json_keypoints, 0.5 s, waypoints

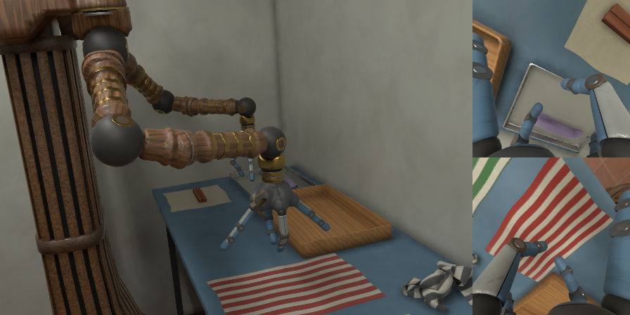R 462 -507 148, 0 0 -100, -1 100 0, 28, tips 0 -24 179, 146 0 158, 0 23 179, -146 0 157. L 608 261 115, 0 0 -100, -97 25 0, 60, tips 0 40 179, 146 0 158, 0 -40 179, -146 0 157. Base. Camera 98 -1669 725, 22 94 -26, 97 -25 -8
{"right": {"points": [461.6, -507.5, 268.2, 461.9, -531.2, 148.2, 461.5, -483.3, 148.3], "thumb": [0.0, -24.2, 179.2], "index": [145.7, -0.1, 157.9], "middle": [-0.3, 23.4, 178.7], "ring": [-146.0, 0.0, 157.5]}, "left": {"points": [607.8, 260.8, 235.2, 569.1, 271.1, 115.2, 647.0, 250.9, 115.3], "thumb": [0.0, 40.0, 178.7], "index": [145.9, 0.0, 157.7], "middle": [-0.3, -40.1, 178.5], "ring": [-146.2, 0.0, 157.2]}, "base": [0.0, 0.0, 0.000]}

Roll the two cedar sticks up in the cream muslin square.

{"right": {"points": [461.7, -507.5, 268.2, 461.9, -531.2, 148.2, 461.6, -483.5, 148.2], "thumb": [0.0, -24.7, 179.0], "index": [146.0, -0.1, 157.6], "middle": [-0.3, 23.3, 178.7], "ring": [-146.1, 0.0, 157.4]}, "left": {"points": [540.2, 178.1, 238.4, 503.3, 194.4, 118.4, 577.1, 161.3, 118.5], "thumb": [0.0, 39.8, 178.6], "index": [146.2, 0.0, 157.4], "middle": [-0.3, -39.8, 178.2], "ring": [-146.1, 0.0, 157.3]}}
